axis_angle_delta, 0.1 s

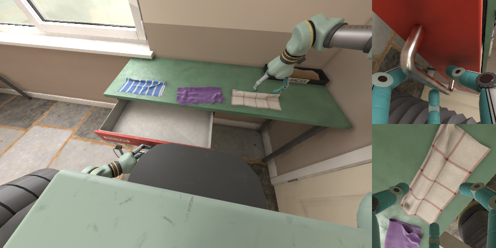R 639 -281 850, 21 -1 -98, -98 0 -21, 84, tips 0 -49 147, 43 25 147, -43 25 147. L 281 223 655, 69 -54 -48, 57 0 82, 41, tips 0 28 147, 25 -14 146, -25 -14 147. Base. Head 10 56. Camera 94 13 1243, 55 10 -83, 17 -98 0

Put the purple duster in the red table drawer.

right position: 0.0 0.0 0.0; gripper: 8.4; thumb: 0.0 0.0 0.0; index: 0.0 0.0 0.0; middle: 0.0 0.0 0.0
left position: -1.7 2.2 2.0; rotation: -0.66 0.51 -0.55 0.9; gripper: 4.1; thumb: 0.0 0.0 0.0; index: 0.0 0.0 0.0; middle: 0.0 0.0 0.0
base: 0.0 0.0 0.0
